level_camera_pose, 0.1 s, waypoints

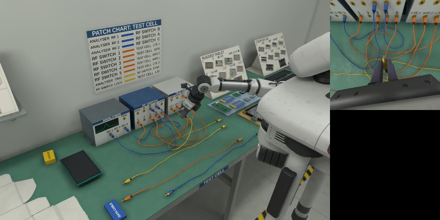R 110 720 1124, -35 91 23, 56 0 83, 13. Base. Camera 1666, 1 52 85, 100 -2 0
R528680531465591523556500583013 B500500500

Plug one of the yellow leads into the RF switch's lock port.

R524680538467590526562500578000 B500499500
